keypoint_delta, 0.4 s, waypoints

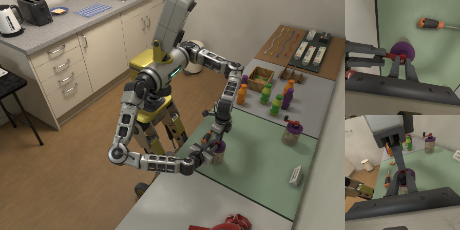R 187 918 778, 63 24 74, 76 0 -65, 20. L 223 913 821, 0 100 0, 64 0 77, 16. Base. Camera 1079, 0 68 74, 100 0 0

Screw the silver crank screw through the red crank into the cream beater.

R500500500 L500500499467500509532500495 B500500500
